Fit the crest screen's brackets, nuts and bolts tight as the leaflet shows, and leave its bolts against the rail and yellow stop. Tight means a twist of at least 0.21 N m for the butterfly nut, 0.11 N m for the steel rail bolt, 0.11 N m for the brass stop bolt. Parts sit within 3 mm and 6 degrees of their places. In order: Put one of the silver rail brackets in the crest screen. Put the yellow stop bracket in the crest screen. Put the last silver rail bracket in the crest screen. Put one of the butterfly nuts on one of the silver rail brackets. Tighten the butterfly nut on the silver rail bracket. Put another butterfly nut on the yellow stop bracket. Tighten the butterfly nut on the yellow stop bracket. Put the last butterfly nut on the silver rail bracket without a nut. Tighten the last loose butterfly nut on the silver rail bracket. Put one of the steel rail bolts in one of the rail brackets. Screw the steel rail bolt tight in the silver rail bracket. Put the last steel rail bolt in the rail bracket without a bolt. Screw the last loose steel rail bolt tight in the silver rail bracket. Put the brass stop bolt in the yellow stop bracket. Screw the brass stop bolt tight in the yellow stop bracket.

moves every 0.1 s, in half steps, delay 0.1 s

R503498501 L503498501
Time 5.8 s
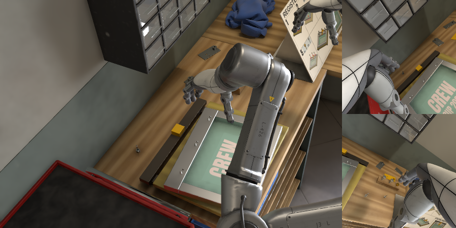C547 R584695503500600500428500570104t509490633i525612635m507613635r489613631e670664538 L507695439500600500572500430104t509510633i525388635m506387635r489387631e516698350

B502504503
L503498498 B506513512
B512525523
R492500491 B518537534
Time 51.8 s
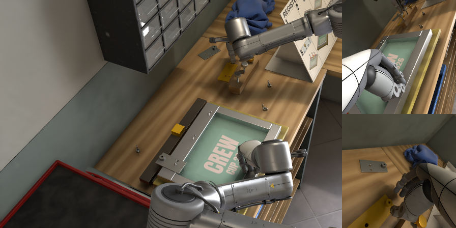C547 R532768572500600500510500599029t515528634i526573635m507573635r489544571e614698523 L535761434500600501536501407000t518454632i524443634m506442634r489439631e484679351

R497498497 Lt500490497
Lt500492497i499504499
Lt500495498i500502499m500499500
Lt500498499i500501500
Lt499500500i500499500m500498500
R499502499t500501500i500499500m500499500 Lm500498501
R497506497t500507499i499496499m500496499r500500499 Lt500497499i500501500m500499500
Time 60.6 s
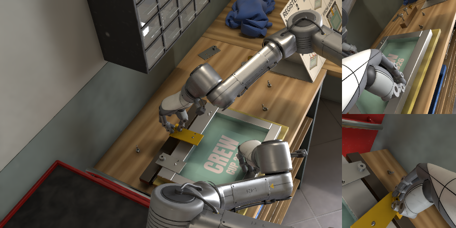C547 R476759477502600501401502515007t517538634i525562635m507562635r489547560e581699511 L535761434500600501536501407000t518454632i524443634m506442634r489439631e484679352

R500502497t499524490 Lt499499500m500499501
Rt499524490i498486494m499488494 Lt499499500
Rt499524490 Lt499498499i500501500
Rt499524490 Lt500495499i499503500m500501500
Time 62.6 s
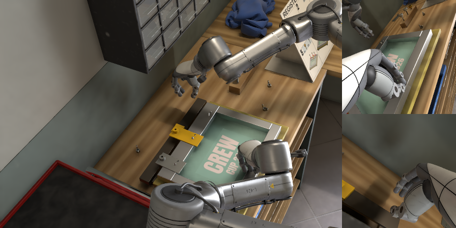C547 R489754517501600500415500553029t515528634i526573636m507573636r489544571e598694520 L535761434500600501536501407000t518454632i524444634m506443634r489439631e484679352

R542508600501524501500 Lt500498500m500499501
R542510600500524500500 Lt499499500i500499500
R542512600501524499500 Lt499499500
R541512598503524500500e523502504 Lt499501500
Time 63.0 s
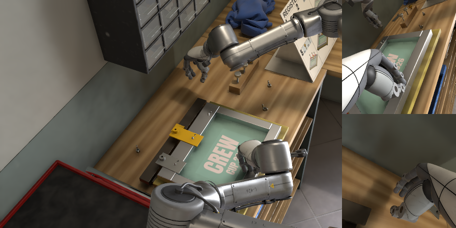C547 R498756539501600500426500567029t515528634i526573636m507573636r489544571e606694522 L535761434500600501536501407000t518454632i524443634m506442634r489439631e484679351

R542512600501524501500e517500505 Lt499502501i500499501m500499501
R542512600501524501500e510502504 Lt499499500i500500501
R542516600501524499500 Lt500496499i500502500m501500500
R540518600501524499500 Lt500496499
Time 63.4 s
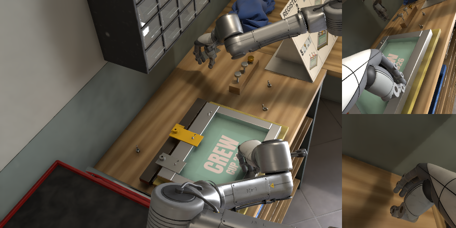C547 R507759561501600500439500580029t515528634i526573636m507573636r489544571e610694523 L535761434500600501536501407000t518454632i524444634m506443634r489439631e484679352

R537518600503524500500 Lt500498499i499500500m500499500
R534518600501526501500 Lt499500500i500499500
R528520600501526501500 Lt499501501i500498501m500498501
R521520599503528500500 Lt499499501i500499501m500499501
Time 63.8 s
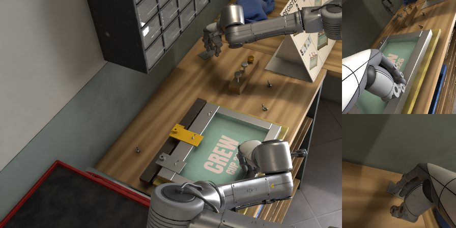C547 R515764583500600499455501590029t515528634i526573636m507573636r489544571e606699522 L535761434500600501536501407000t518454632i524444634m506442634r489439631e484679351

R515520591503528500500 Lt500495499i500502500m500501500
R507516570503524500500 Lt500496499i500501500
R501510547503516500500 Lt499499499i500500499m500499500
R500504521503508500500 Lt499501500i500499500
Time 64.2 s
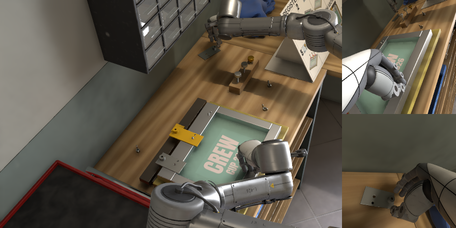C547 R517767600500600499471501596029t515528634i526573636m507573636r489544571e590705516 L535761434500600501536501407000t518454632i524443634m506442634r489439631e484679351

Lt499502501i500498501m500498501
Lt499501501i500499501
Lt500497499i500501500m500500501
R500498494501500499500 Lt500496499i500502500m500501500
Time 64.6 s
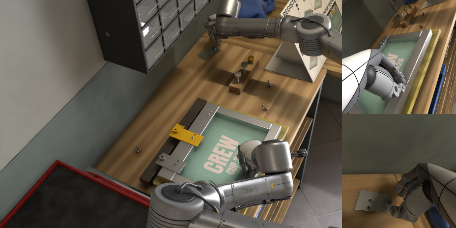C547 R517768601500600500472500596029t515528634i526573636m507573636r489544571e589705515 L535761434500600501536501407000t518454632i524443634m506442634r489439631e484679351

Lt500498499i500501500m500500501
R498500496i500499500m500499500 Lt499499500i500499500m500499500
R498506496t500505499i499496499m499496499r500500499 Lt499501501m500498501
R495512493t500500501i500499500m500499500r500500501 Lt499502501i500498501
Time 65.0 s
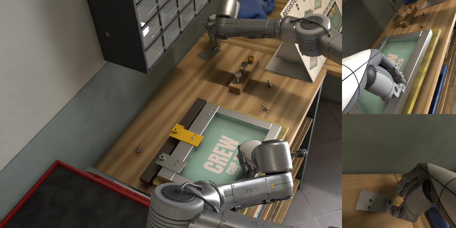C547 R517768601500600500472500596027t515529634i526572635m507572635r489544571e588706514 L535761434500600501536501407000t518454632i524443634m506442634r489439631e484679351

R494518495t500503500i500498500m500498499r500499500 Lt499500500i500500501
R494522495t500499500i500501500m500501500r500500501 Lt499499499i500501500
R497522495t500499500i500501500m500501500 Lt499500500
R500518494t500499500 Lt499500500i500499500
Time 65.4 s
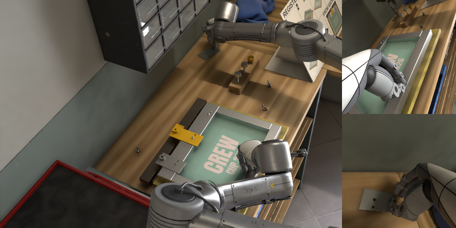C547 R515773600501600500472500596025t515530634i525571635m507571635r489543572e584709511 L535761434500600501536501407000t518454632i524444634m506443634r489439631e484679352

R501514496 Lt500497499i500500501m500499500
Re490504491 Lt500494499i500502500m500501500
R503500494 Lt500492498i499503499
Lt500493498
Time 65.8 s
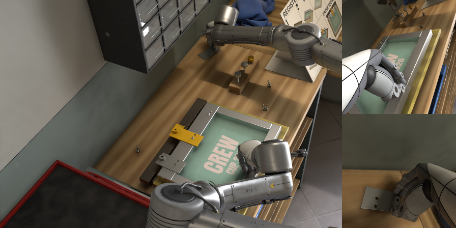C547 R515775600501600500472500596027t515529634i526572635m507572635r489544572e582710510 L535761434500600501536501407000t518454632i524444634m506443634r489439631e484679352

Lt500496498i500501499m500499500
Lt499499499i500501500
Lt499501501i500499501m500498501
Rt500501500i500499500m500499500 Lt499499500i500500501
Rt501504500i500495500m500495500 Lt500493498i500503499m500501500
R501498496 Lt500494498
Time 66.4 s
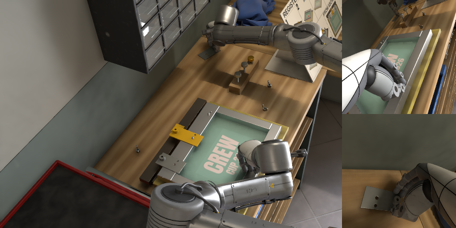C547 R515775600501600500472500596024t515530634i526571635m507571635r489544572e583710511 L535761434500600501536501407000t518454632i524444634m506442634r489439631e484679351

Ri500495500m500495500 Lt500496499i500501500m500499500
Rt500503500i500495500m500495500 Lt499498500i500500501
Ri500495500m500495500 Lt499500500
Rt500503500i500495500m500495500 Li500499501m500499501
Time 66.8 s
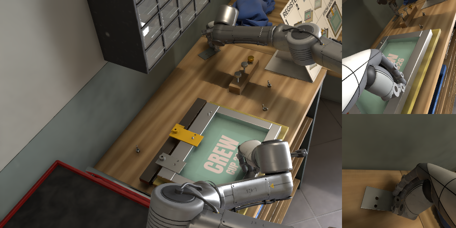C547 R515775600501600500472500596014t516534634i526564635m507564635r489544572e582710510 L535761434500600501536501407000t518454633i524444634m506442634r489439631e484679351

Rt500503501m500501500 Lt499502501i500498501m500499501
Rt500503499m500498499r500500499 Lt499502501i500497501
R503496494t501510497i499496498m499494497r500500497
R503494494t501514495i498493497m499491496 Lt499503501i500497501
R503490494t501516494i498492497m499491496r500500497 Lt499504501i501497501m500498501
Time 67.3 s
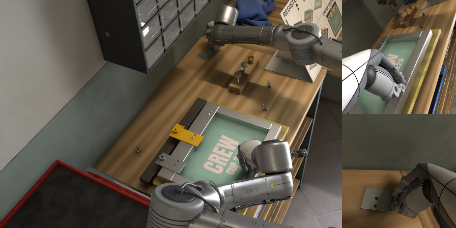C547 R515775600501600500472500596010t516536634i526562635m507563635r489544571e582710511 L535761434500600501536501407000t518454633i524444634m506442634r489439631e484679351

R503484494t501517494r500500497
R501478496t501517494i499491497m500491496r500500497 Lt499503501
R501472496t501516494r500500497 Lt499500500i500499500m500499500
R503470494t501518494i498489496m500490496r500501497 Lt500496499i500501500m500501500
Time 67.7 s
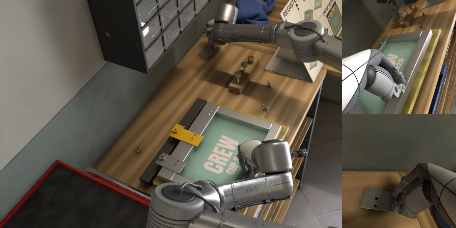C547 R515772600501600500472500596008t517538633i526561635m506562635r489544566e585707512 L535761434500600501536501407000t518454632i524444634m506442634r489439631e484679351

R503470494t501520492m500489495r500501497 Lt500495499
R501476496t501523491i497488495m499487494r500501497 Lt500491497i499504499m500502500
R503484497t502524490i497487495r500501497 Lt500492498
R501492496t502524491 Lt500495498i499502499m501500500
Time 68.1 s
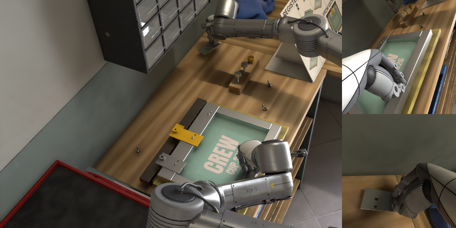C547 R515767600501600500472500596007t517538633i526561635m506562635r489545562e587704514 L535761434500600501536501407000t518454632i524444634m506443634r489439631e484679351

Rt501524490i497487494r500501498 Lt500498499i500501500m500499500
Rt501524490r500501499 Lt499500500i500499500m500498500
Rt501523490 Lt499501501i500499501m500498501
Rt501523490 Lt499499500
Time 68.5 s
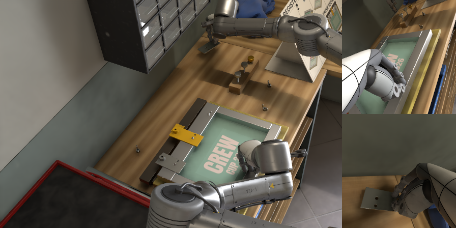C547 R515767600501600500472500596006t517539633i526561635m505561635r489546560e587704514 L535761434500600501536501407000t518454632i524444634m506442634r489439631e484679351

Rt501523491 Lt500495499i500502500m500501500
R501496493t501523491 Lt500497499i500501500m500500501
R502496491t501523491 Lt499499499i500499500
Rt500523491 Lt499501500m500498500
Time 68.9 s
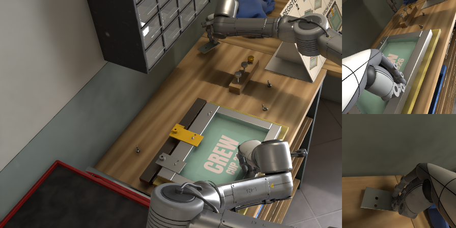C547 R515766600501600500472500596006t517538633i526561635m505561635r489546560e588704515 L535761434500600501536501407000t518454632i524444634m506443634r489439631e484679351

Rt500523490 Lt499502501i500498501m500498501
R501496496t500523490 Lt499500501i500499501
Rt500523490 Lt500495499i500502500m500500501
R500494492500496500500t500523491 Lt500491497i499504499m500501500
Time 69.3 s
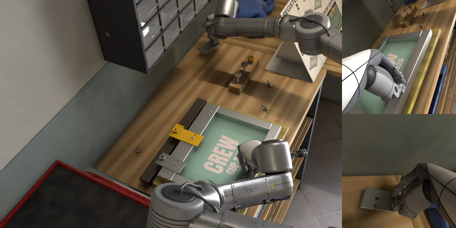C547 R515766600501600500472500596006t517539633i526561635m505561635r489546560e588704515 L535761434500600501536501407000t518454632i524444634m506442634r489439631e484679351

R498488485500490500500t500523491i497486494 Lt500495498i500502499
R497480470500480500500t500523491 Lt500498499i500501500m500499500
R493474454500468500500t500523491 Lt499500500i500499500
R490468440499460501500t500523490 Lt499501501m500498501
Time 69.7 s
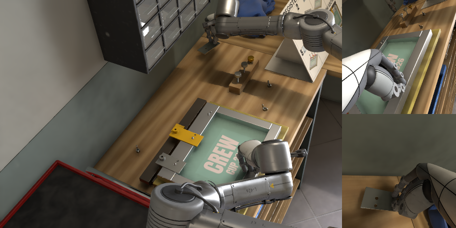C547 R514764595501600501462500592006t517538633i527560635m505561635r489546560e597701519 L535761434500600501536501407000t518454632i524444634m506443634r489439631e484679351

R486464429499456501500t499523490e559470518 Lt499499500
R484466422499454501500t499523491e548470516 Lt500496499i500501500m500500501
R483470417499454501500t499523491e538474512 Lt500496499i500502500
R481472413496454502500t499523491i496486494e532476507 Lt500496499
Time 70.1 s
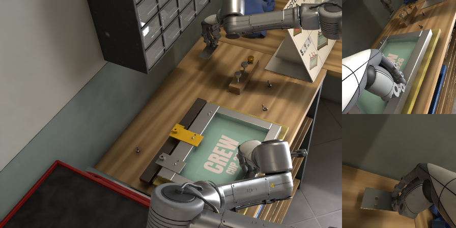C547 R511757580500600502434499575006t517539633i527560635m505561635r489546560e610694523 L535761434500600501536501407000t518454632i524443634m506442634r489439631e484679351

R481472408496454502500t499523491 Lt500497499i500501500
R481474405497454500500t499523491 Lt499499500m500499500
R479478403497454500500t499523491m501488494 Lt499501500i500499500m500498500
R478480402497454500500t499523491 Lt499502501i500498501m500498501
